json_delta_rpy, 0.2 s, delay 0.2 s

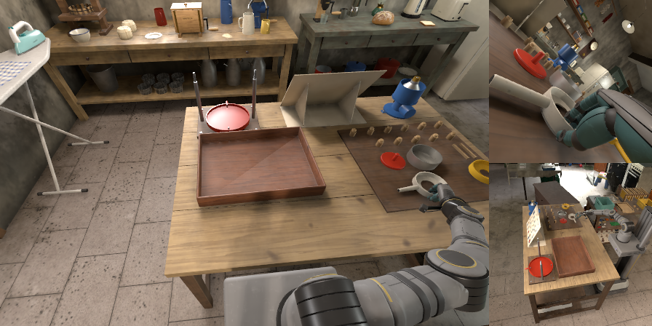R 405 -590 32, 36 -24 -90, 75 -50 43, 5, tips 13 30 105, 18 48 106, 4 48 105. Base. Head -6 49. Camera 17 149 741, 66 -7 -75, -10 -99 0

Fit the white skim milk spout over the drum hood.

{"arm": {"position": {"x": 0.6, "y": 0.5, "z": 3.3}, "grip": 0.00, "thumb": {"thumb_x": 0.0, "thumb_y": 0.7, "thumb_z": -1.6}, "index": {"index_x": -0.4, "index_y": -0.5, "index_z": -1.5}, "middle": {"middle_x": 0.0, "middle_y": 2.2, "middle_z": -1.0}}}
